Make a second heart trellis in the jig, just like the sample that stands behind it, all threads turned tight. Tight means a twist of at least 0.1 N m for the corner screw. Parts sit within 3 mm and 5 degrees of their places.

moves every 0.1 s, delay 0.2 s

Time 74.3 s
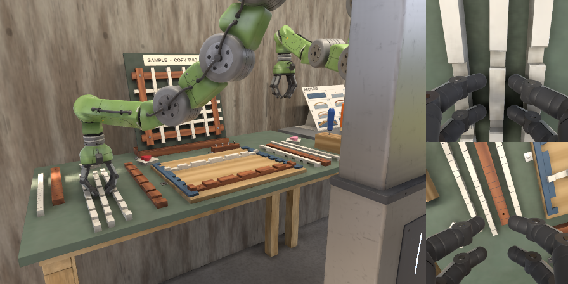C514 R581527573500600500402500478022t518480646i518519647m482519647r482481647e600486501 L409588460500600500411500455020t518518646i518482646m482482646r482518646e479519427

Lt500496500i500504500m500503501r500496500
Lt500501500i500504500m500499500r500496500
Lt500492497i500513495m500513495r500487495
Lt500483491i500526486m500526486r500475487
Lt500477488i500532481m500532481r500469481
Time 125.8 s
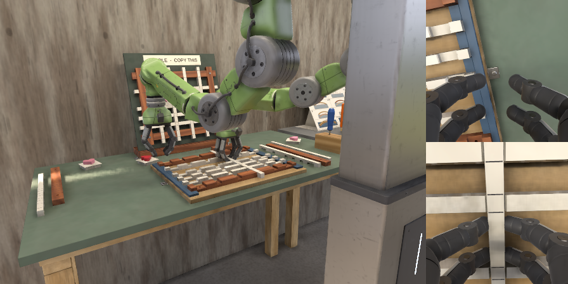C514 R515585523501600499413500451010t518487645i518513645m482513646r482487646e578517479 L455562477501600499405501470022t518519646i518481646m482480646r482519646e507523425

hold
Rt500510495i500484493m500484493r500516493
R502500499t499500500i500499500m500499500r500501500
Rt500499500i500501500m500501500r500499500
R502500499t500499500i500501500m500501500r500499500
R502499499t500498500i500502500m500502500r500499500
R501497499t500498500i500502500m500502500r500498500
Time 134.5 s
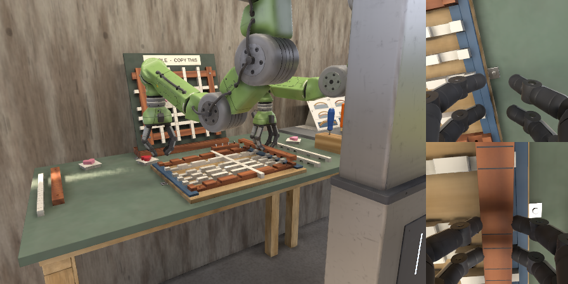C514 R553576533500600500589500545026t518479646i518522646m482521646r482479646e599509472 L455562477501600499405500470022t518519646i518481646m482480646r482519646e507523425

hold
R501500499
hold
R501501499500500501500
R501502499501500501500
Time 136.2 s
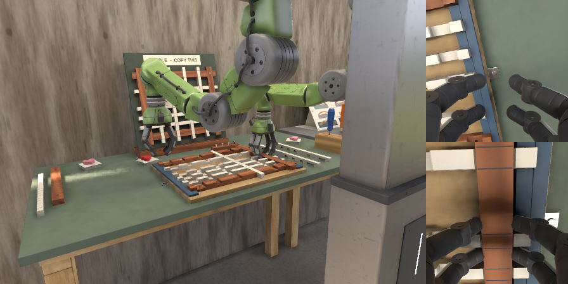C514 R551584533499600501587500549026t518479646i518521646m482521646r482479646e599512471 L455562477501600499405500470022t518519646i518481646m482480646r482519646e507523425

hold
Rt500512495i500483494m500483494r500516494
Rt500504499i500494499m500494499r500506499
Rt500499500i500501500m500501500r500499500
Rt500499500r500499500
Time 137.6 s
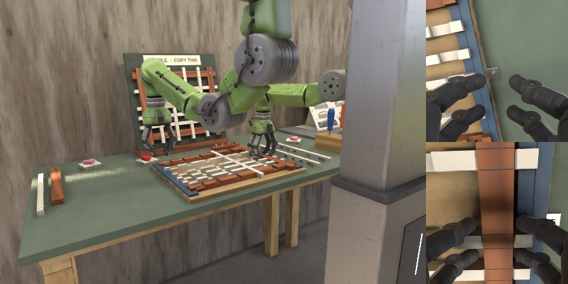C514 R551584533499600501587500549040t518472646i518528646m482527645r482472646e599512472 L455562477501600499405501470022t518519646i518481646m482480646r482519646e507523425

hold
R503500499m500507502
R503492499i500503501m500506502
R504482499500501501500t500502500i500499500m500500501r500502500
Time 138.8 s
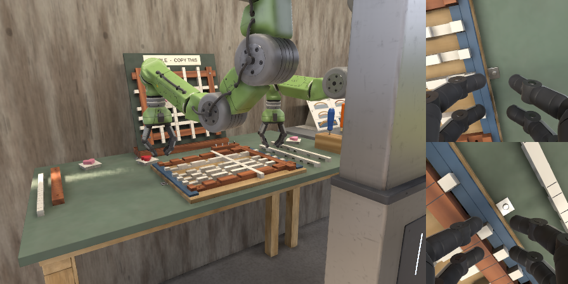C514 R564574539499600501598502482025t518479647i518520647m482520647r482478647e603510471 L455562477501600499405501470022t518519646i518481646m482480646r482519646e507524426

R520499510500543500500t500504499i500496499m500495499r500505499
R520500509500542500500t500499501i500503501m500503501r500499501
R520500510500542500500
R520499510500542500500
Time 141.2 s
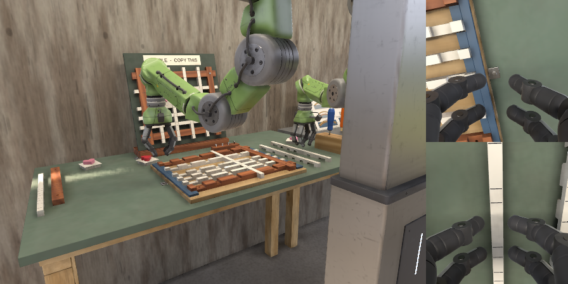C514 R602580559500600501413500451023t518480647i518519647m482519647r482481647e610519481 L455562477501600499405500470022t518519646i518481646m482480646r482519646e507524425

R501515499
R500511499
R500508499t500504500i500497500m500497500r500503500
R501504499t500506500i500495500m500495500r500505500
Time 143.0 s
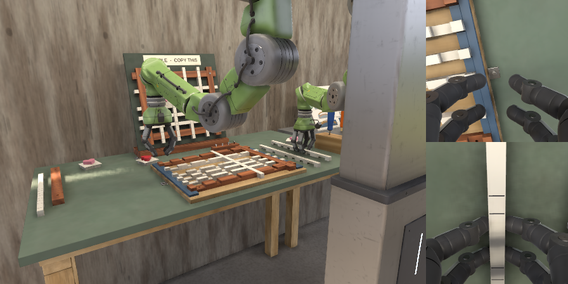C514 R602586558500600500413500451010t518487646i518514646m482513646r482487646e610521481 L455562477501600499405500470022t518519646i518481646m482480646r482519646e507524425

R469477485500480500500
R460487482499472500500
R457495480499468500500
R459498482500467500500
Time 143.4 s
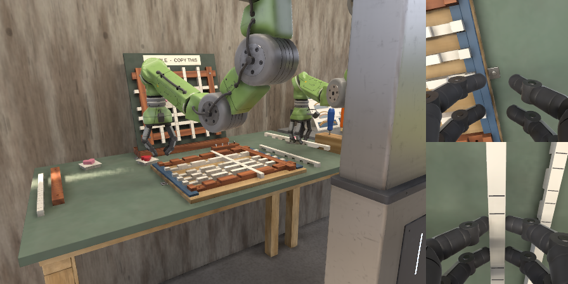C514 R593575554500600501425501434010t518488646i518514646m482513646r482487646e607518478 L455562477501600499405500470022t518519646i518481646m482480646r482519646e507524425

R461499482500467500500
R464500483499467501500
R466499484499467501500
R467500484500467501500
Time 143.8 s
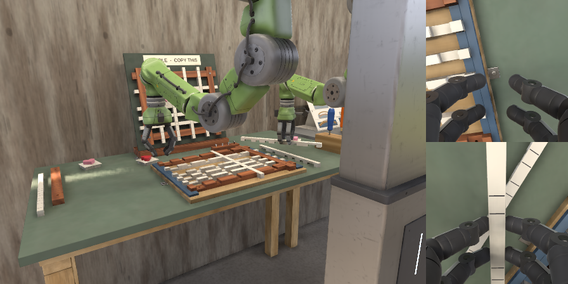C514 R576574547501600501463501407010t518488646i518514646m482513646r482487646e604517475 L455562477501600499405500470022t518519646i518481646m482480646r482519646e507524426

R467499485500466501500
R468499485500466501500
R468499486500467500500
R469499485500467500500
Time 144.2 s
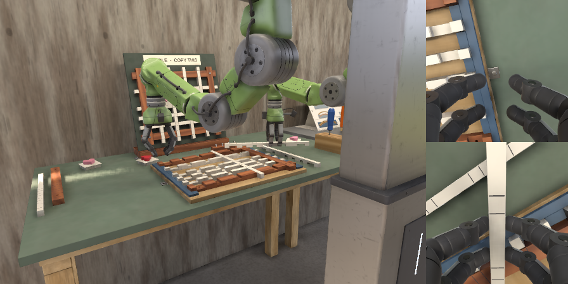C514 R563574542500600500504500400010t518488646i518514646m482513646r482487646e601517474 L455562477501600499405500470022t518519646i518481646m482480646r482519646e507524425

R469499486500467501500
R470499485500467501500
R470499486500467501500
R469499485500467501500
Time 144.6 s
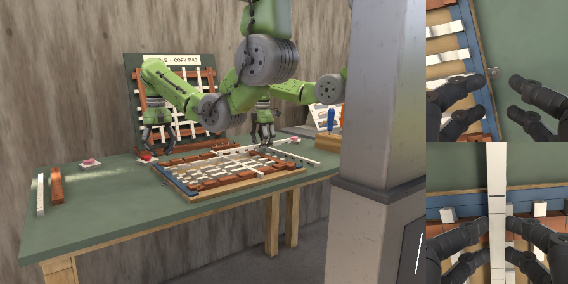C514 R550574536501600500550500413010t518488646i518514646m482513646r482487645e597515474 L455562477501600499405500470022t518519646i518481646m482480646r482519646e507524425

R469499485500467501500
R468499485500467501500
R468499485500467500500
R466499485500467500500
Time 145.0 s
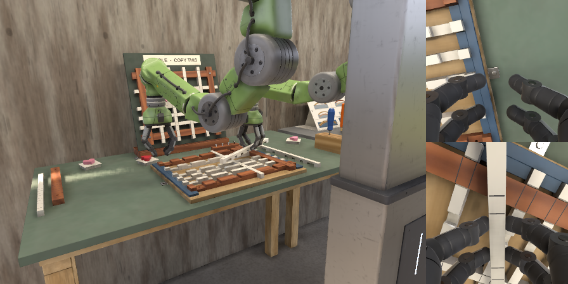C514 R535574529500600500587500451010t518488646i518514646m482513646r482487645e590513475 L455562477501600499405500470022t518519646i518481646m482480646r482519646e507524425

R465499484500467501500i500476488m500477488
R464499483500467501500
R463500482500468501500
R461500482500469501500
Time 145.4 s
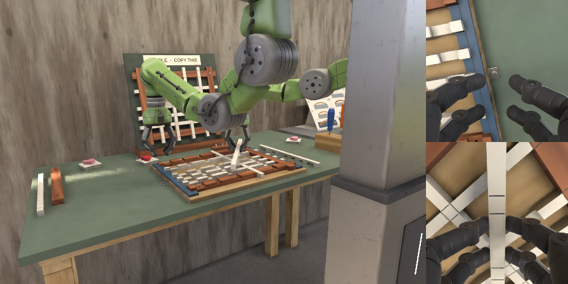C514 R521574523500600500600500497010t518488646i518514646m482513646r482487645e581510477 L455562477501600499405500470022t518519646i518481646m482480646r482519646e507524425

R463502483500472501500
R466504485500477501500r500523489
R474508488500484501500
R482510491500491501500
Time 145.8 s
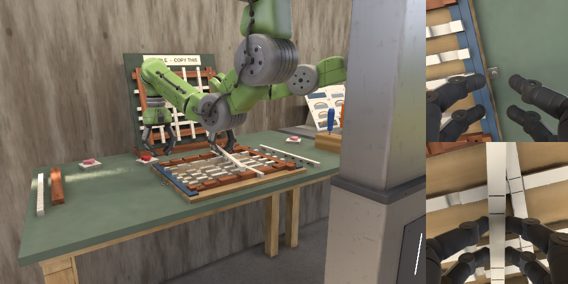C514 R506575517501600500594499534010t518488646i518514646m482513646r482487646e573507477 L455562477501600499405500470022t518519646i518481646m482480646r482519646e507524425

R492507495500496501500
hold
hold
hold
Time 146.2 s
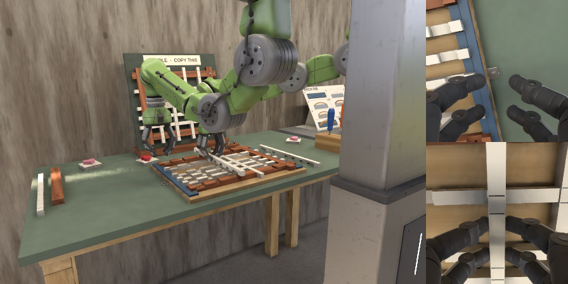C514 R497578513500600500587499549010t518488646i518514646m482513646r482487646e566505478 L455562477501600499405501470022t518519646i518481646m482480646r482519646e507524425

hold
hold
hold
R502499501
hold
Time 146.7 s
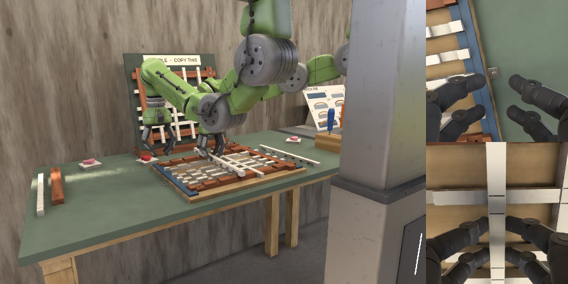C514 R498578513500600500587500549010t518488646i518514646m482513646r482487646e566506478 L455562477501600499405501470022t518519646i518481646m482480646r482519646e507524425

R502499500
hold
hold
R501503499
R500506500500499500500
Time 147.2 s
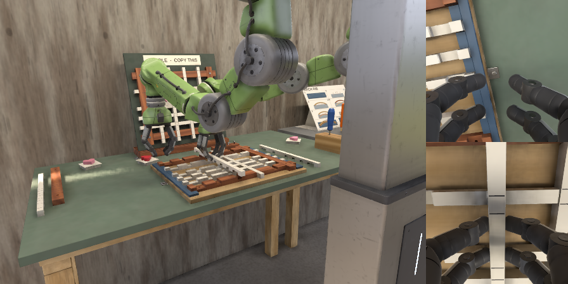C514 R498578513500600500587500549010t518488646i518514646m482513646r482487646e566506478 L455562477501600499405501470022t518519646i518481646m482480646r482519646e507524425

R500507500
R500506500
R502506499
R502505499
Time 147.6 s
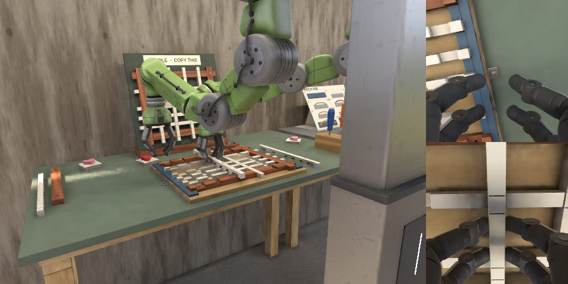C514 R497581514500600500587500550010t518488646i518514646m482513646r482487646e565506478 L455562477501600499405501470022t518519646i518481646m482480646r482519646e507524425

R502505500
R501505500
R501506500
R501506499
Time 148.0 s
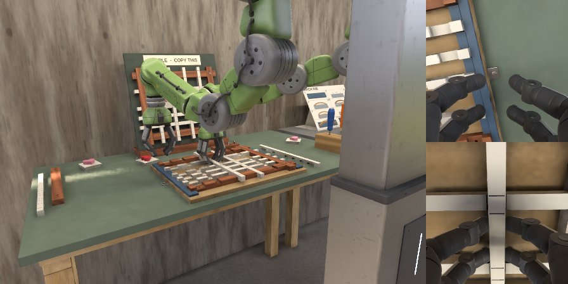C514 R497584514500600500587500550010t518488646i518514646m482513646r482487646e565507478 L455562477501600499405500470022t518519646i518481646m482480646r482519646e507524425

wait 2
Rt500512495i500481492m500482492r500517493
Rt500504499i500493498m500494498r500506498
Rt500499500i500501500m500501500r500499500
Rt500499500i500501500m500501500r500499500
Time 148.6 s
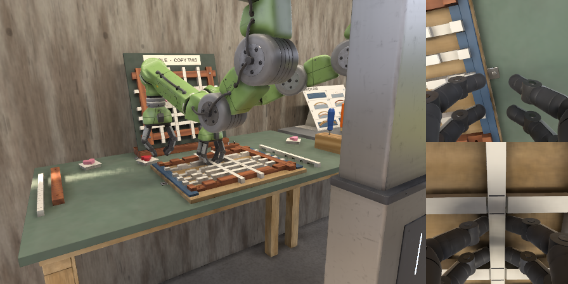C514 R497585514500600500587500550012t518487647i518515646m482514646r482486646e565507479 L455562477501600499405501470022t518519646i518481646m482480646r482519646e507524425

Rt500498500i500502500m500501500r500498500
Rt500498500i500502500m500502500r500498500
Rt500496500i500504500m500504500r500496500
Rr500497500
Ri500501500m500502500r500498500
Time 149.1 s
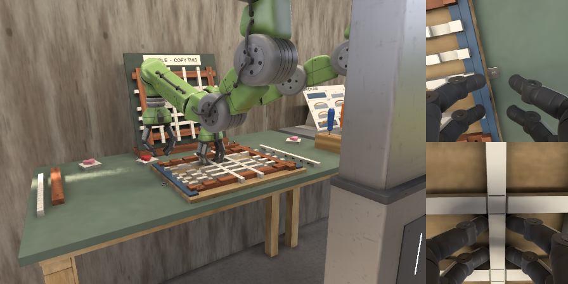C514 R497586513500600500587500550017t518484646i518517646m482517646r482483646e565507478 L455562477501600499405501470022t518519646i518481646m482480646r482519646e507524425

Rt500498500i500501500m500501500r500499500
Rm500501500r500499500
Ri500501500
R501498500t500499500m500501500r500499500
hold
R501496500i500501500m500501500
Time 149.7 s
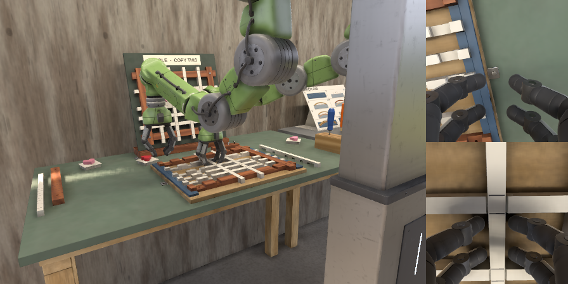C514 R497585513500600500587500550023t518480647i518520646m482519646r482481646e565507478 L455562477501600499405501470022t518519646i518481646m482480646r482519646e507524425

R502488499
R504479500500502500500r500499500
R514475506500510500500t500504499i500495499m500495499r500504499
R525477513500519500500t500501500i500499500m500499500r500500501
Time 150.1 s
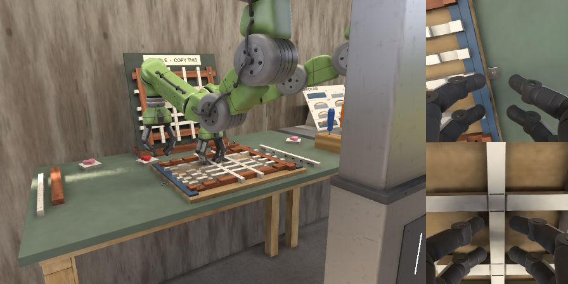C514 R497582513500600500587500550025t518480647i518520646m482520646r482480646e565507478 L455562477501600499405501470022t518519646i518481646m482480646r482519646e507524425

R535484518499530500500t500503499i500496499m500496499r500504499
R540492521499538499500t500499501i500501501m500502501r500499501
R541497521500542499500
R538499520500542499500m500502501r500498501
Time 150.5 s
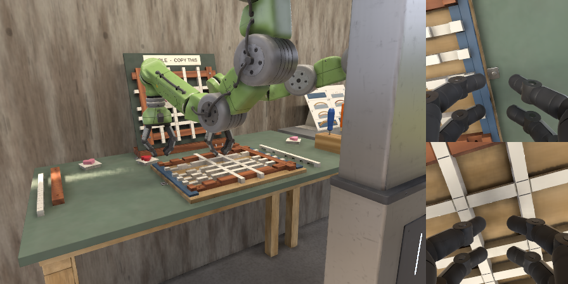C514 R510574520499600500599501513019t518482646i518518646m482518646r482482646e575509478 L455562477501600499405501470022t518519646i518481646m482480646r482519646e507524425

R536500519500543499500t500499500i500501500
R534500518500543499500
R533500517500543500500
R533500517500542500500
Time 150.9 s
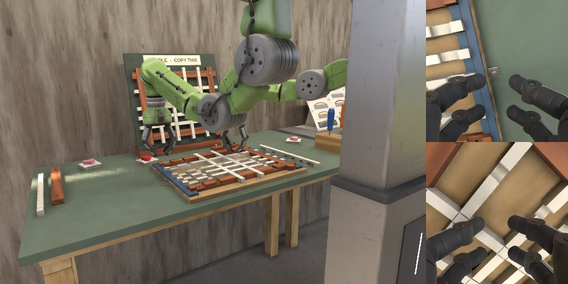C514 R525574528500600500589500454023t518480647i518519647m482519647r482481647e584512478 L455562477501600499405501470022t518519646i518481646m482480646r482519646e507524425

R533500517500542500500
R532499516500542499500
R532500516500542499500
R531499516500542499500
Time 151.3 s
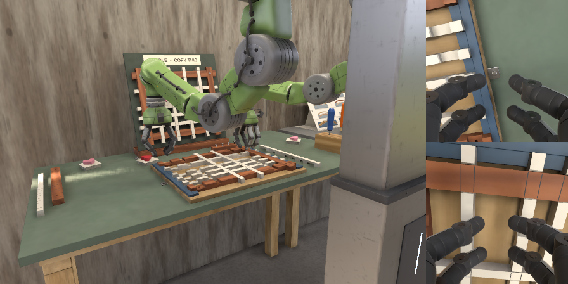C514 R538574535499600500546501411023t518480647i518519647m482519647r482481647e591516478 L455562477501600499405501470022t518519646i518481646m482480646r482519646e507524425

R532500517500542500500
R533500517500543500500
R534500518500543500500
R535499519500542499500
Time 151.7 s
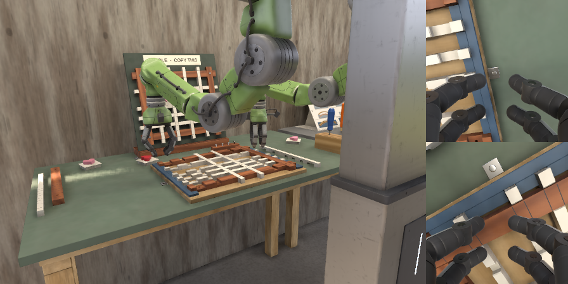C514 R549574542499600500495500400023t518480647i518519647m482519647r482481647e594517479 L455562477501600499405501470022t518519646i518481646m482480646r482519646e507524425

R536500519500541499500
R537501519500540500500
R536503519500536500500
R533506517500530499500
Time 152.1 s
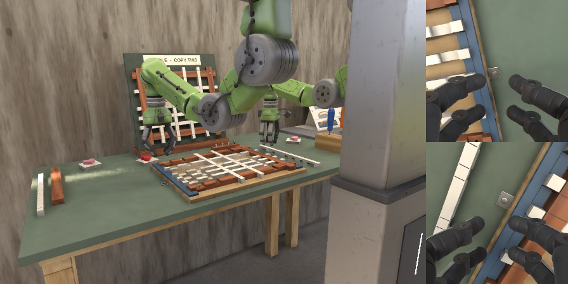C514 R563574549500600500439500420023t518480647i518519647m482519647r482481647e598519481 L455562477501600499405500470022t518519646i518481646m482480646r482519646e507524425

R526511513500520499500
R518513508500511500500
R509508504501505500500
hold
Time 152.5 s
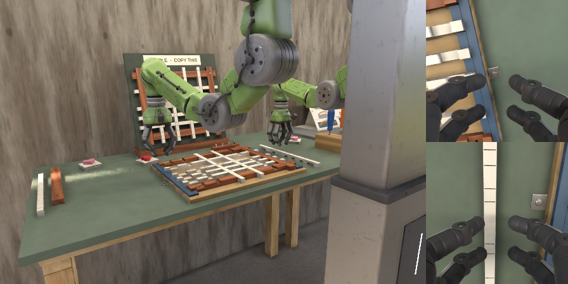C514 R576578557499600500414499449023t518480647i518519647m482519647r482481647e602521484 L455562477501600499405500470022t518519646i518481646m482480646r482519646e507524425

R500499499
hold
hold
hold
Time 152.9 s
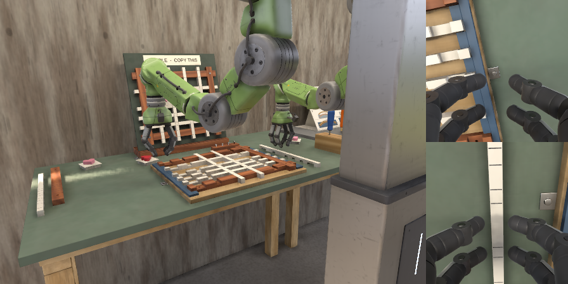C514 R577579557500600501413500451023t518480647i518519647m482519647r482481647e602521484 L455562477501600499405500470022t518519646i518481646m482480646r482519646e507524425

R500500499
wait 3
R501508499499500500500
R501516499
R501518499
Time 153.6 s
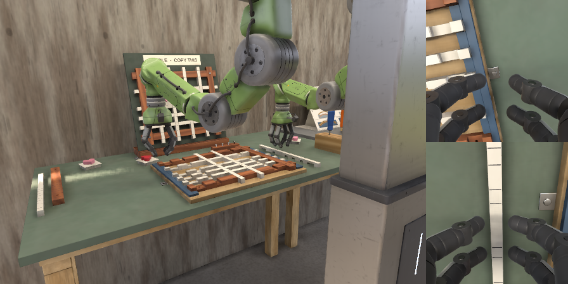C514 R577579557500600501413500451023t518480647i518519647m482519647r482481647e602521483 L455562477501600499405500470022t518519646i518481646m482480646r482519646e507524425

R500514500
R500511499
R501508499t500503500i500497500m500497500r500503500
R501504499t500505500i500495500m500495500r500505500
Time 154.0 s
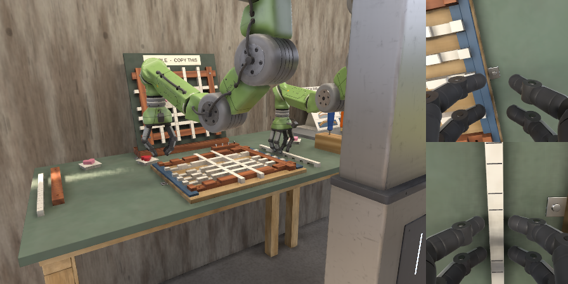C514 R577586557500600499413500451023t518480647i518519647m482519647r482481647e602523484 L455562477501600499405500470022t518519646i518481646m482480646r482519646e507524425

Rt500505500m500495500r500505500
R500500499t500505500i500495500m500495500r500505500
Rt500505499i500494498m500494498r500507498
Rt500513494i500481491m500481491r500519491
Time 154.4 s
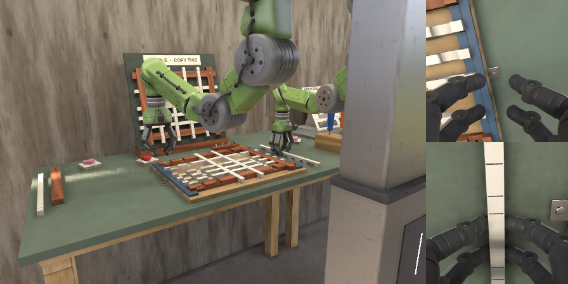C514 R577588557500600500413500451014t518485647i518515647m482515647r482485647e602523484 L455562477501600499405500470022t518519646i518481646m482480646r482519646e507524425

Rt500520489i500471484m500471484r500529484
Rt500518491i500475487m500474487r500526487
Rt500516492i500476488m500476488r500524488
Rt500516492i500475487m500475487r500525487
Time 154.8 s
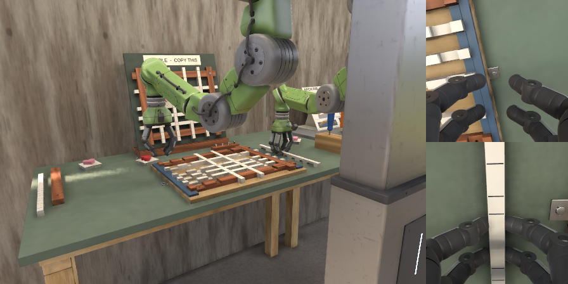C514 R577588557500600500413500451010t518487646i518513646m482513646r482487646e602523484 L455562477501600499405500470022t518519646i518481646m482480646r482519646e507524425

R501498499
R501495499
R501487499
R499479499
R494472496
R486470491
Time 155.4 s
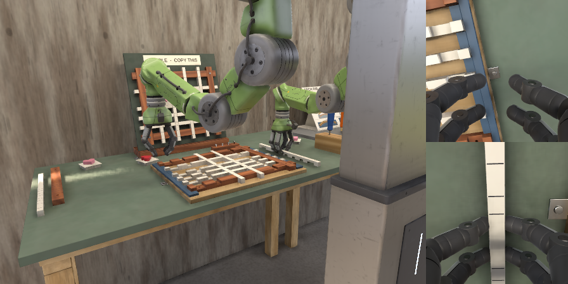C514 R577586557500600500413500451010t518487646i518513646m482513646r482487646e602523484 L455562477501600499405500470022t518519646i518481646m482480646r482519646e507524425

R472476484
R458485477
R450493472
R448497471
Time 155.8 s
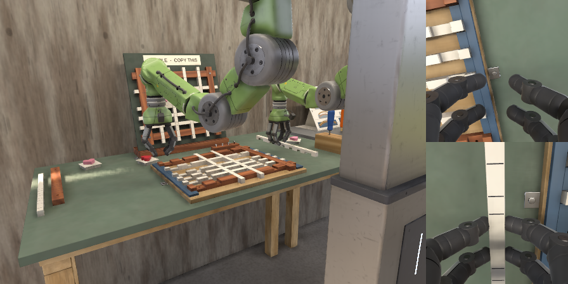C514 R571575554500600500413500451010t518487646i518513646m482513646r482487646e601521482 L455562477501600499405500470022t518519646i518481646m482480646r482519646e507524425

R449499471
R452500473
R459503476
R466505480
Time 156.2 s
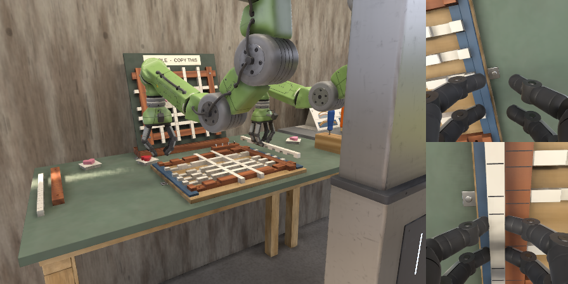C514 R547574541501600500413501451010t518487646i518513646m482513646r482487646e592521479 L455562477501600499405500470022t518519646i518481646m482480646r482519646e507524425

R475508485
R484509490
R492507495
hold
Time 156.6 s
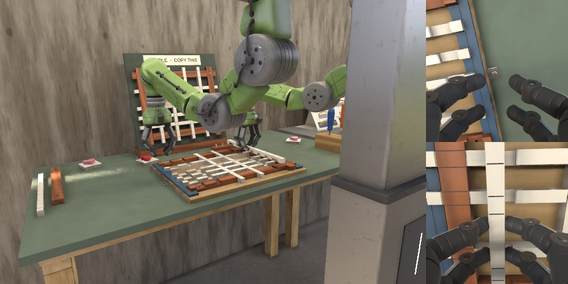C514 R534577534501600500413500451010t518487646i518513646m482513646r482487646e588521479 L455562477501600499405500470022t518519646i518481646m482480646r482519646e507524425

hold
R502499499
hold
R502502499
